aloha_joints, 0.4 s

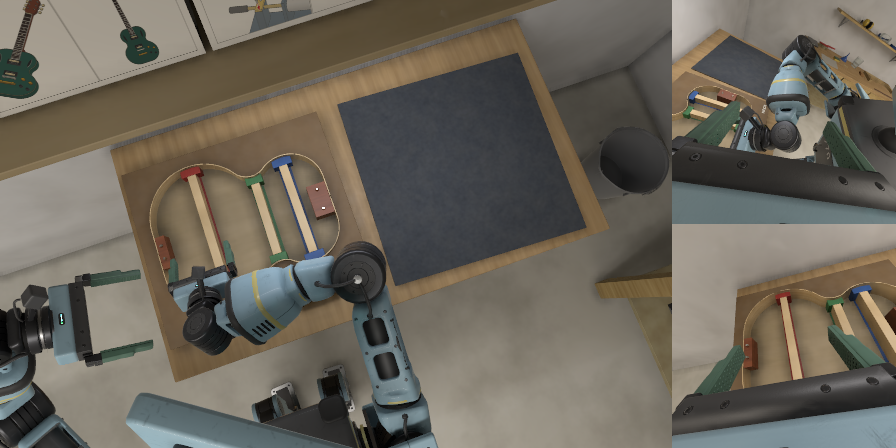R joints 130 8 -101 109 -128 87 105, 529 32 214, 79 1 -61, 0 -100 0, 110. L joints 108 32 -32 96 -58 85 -4, 431 90 477, -10 -90 -42, -97 0 23, 110. Torso joints 438. Base. Camera 331 -211 1271, 16 -6 -99, -33 -94 0
[1.883, 0.565, -0.557, 1.680, -1.009, 1.492, -0.074, 1.00, 2.274, 0.145, -1.769, 1.904, -2.239, 1.523, 1.839, 1.00, 0.438, 0.000, 0.000, 0.000]

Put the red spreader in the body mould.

done
